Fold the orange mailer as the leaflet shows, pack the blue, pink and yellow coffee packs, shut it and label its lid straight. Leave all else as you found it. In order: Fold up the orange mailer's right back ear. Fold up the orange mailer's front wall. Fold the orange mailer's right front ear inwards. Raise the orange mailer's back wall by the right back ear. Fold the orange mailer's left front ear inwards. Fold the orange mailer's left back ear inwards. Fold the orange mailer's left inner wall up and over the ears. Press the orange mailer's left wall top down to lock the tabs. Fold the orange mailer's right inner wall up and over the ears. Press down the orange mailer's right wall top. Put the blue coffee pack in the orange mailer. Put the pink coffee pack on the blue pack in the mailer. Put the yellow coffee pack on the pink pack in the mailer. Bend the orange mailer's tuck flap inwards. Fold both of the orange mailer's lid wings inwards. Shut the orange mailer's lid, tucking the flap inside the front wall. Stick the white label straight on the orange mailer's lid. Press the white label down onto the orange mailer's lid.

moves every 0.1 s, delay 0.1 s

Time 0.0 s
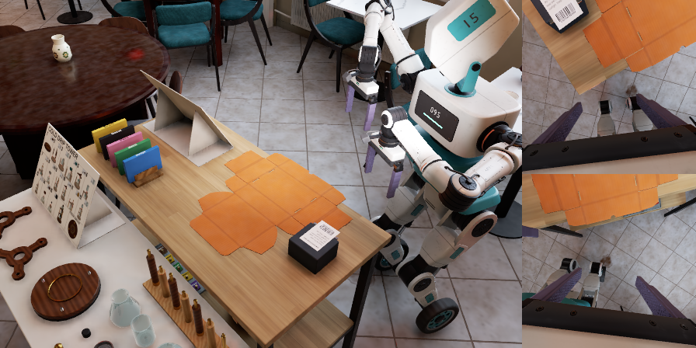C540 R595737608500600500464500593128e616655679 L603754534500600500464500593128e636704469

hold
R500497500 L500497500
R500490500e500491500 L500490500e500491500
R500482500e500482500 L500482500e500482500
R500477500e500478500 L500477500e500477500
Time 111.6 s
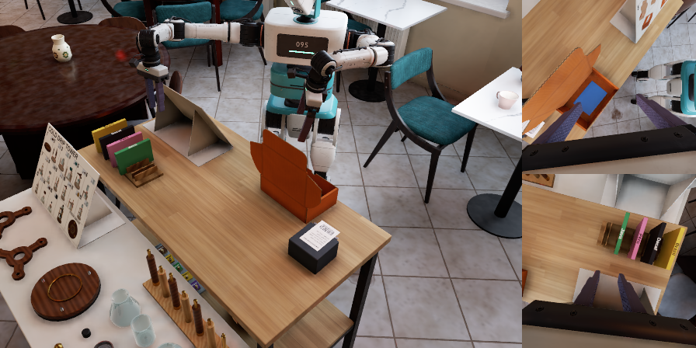C540 R399732616498599488425507566043e412684697 L536717572480596518497481598128e606668607

R457535501501508505500 L489453512511467505500e508482507
R469530500500506504500 L486453510511466505500e506481508
R479523500500504503500 L482454506510466504500
R487516499500502502500 L479455503510467504500
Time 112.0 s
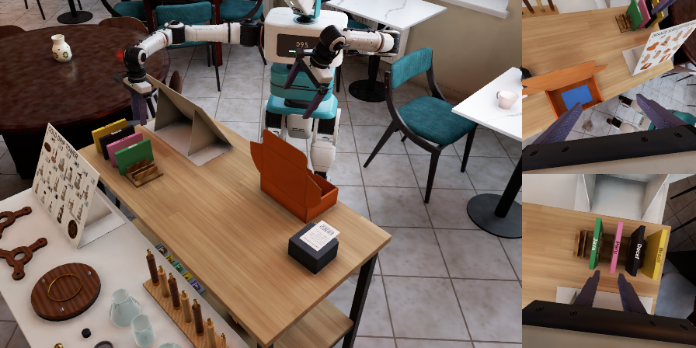C540 R381747617491599491433501574043e412687695 L530696577464592518451465580128e609660610

R493509499 L478459501510470504500
R497504499500501501500 L480465499508474504500
L487476499505482503500
R500500500 L493488500503491501500
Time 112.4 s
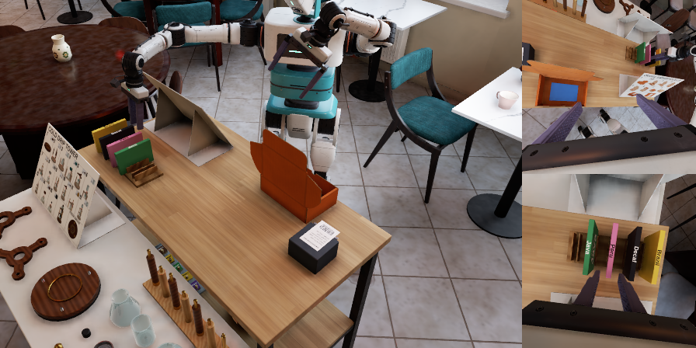C540 R379751617490599491434500575043e413688693 L522679577453587511425454548128e605653614

L497495499502496501500
hold
L500500500
hold
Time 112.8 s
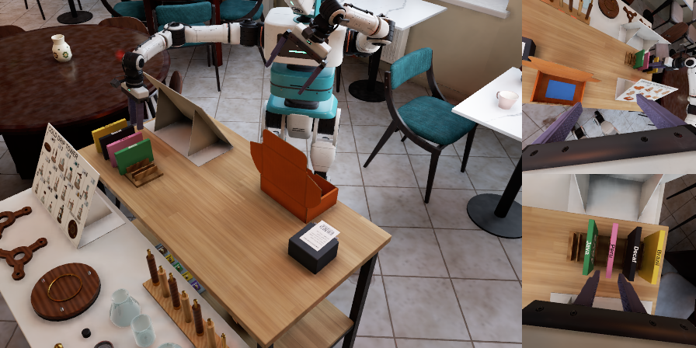C540 R379751617489599491434500575043e413688694 L520677577451587511423452542128e604651615

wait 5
L500501500
hold
hold
hold
R497513497
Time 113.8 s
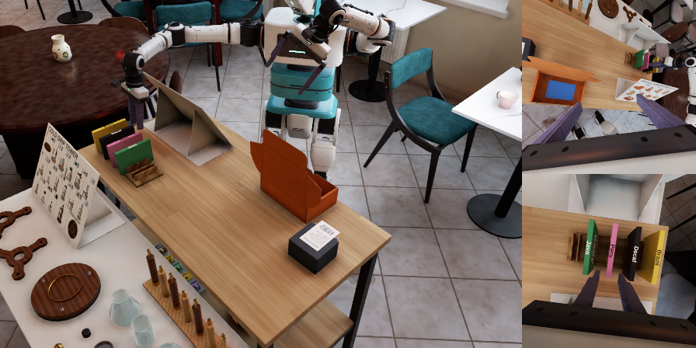C540 R379751617489599491434500575043e413688694 L520677577451587511423452542128e604651614

R494527495499499500500
R494533496
R496531497500500500460
R498521498500500500460
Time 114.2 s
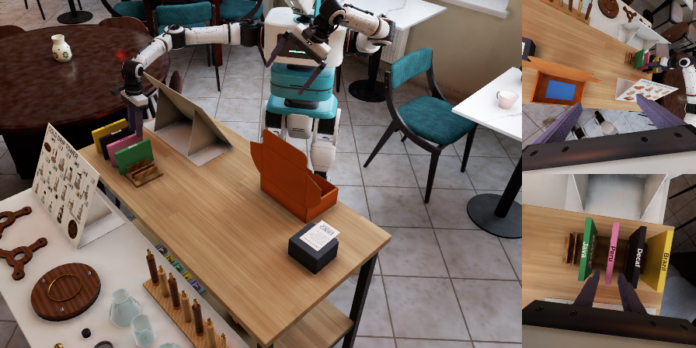C540 R376762616490599490433500575043e413691691 L520677577451587510423452542128e604651614

R499510499500500500460
R499504499500500500463
hold
R500501500
